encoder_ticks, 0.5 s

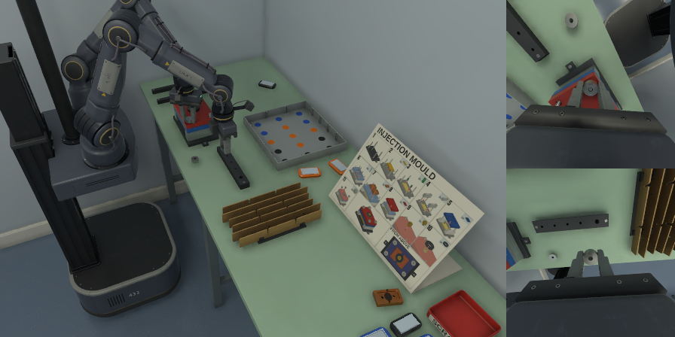R joints -24 26 -54 99 3 56 -27, 428 -364 160, 0 0 -100, 0 -100 0, 25. L joints -24 52 28 94 -42 61 -54, 385 -92 111, 0 0 -100, -80 60 0, 27. Torso joints 503. Base. Camera 66 -1402 1058, 30 68 -67, 91 -41 0
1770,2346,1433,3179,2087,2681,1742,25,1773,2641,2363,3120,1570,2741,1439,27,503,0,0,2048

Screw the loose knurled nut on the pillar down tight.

1769,2345,1432,3179,2086,2682,1742,0,1795,2652,2396,3118,1548,2761,1345,0,503,0,0,2048
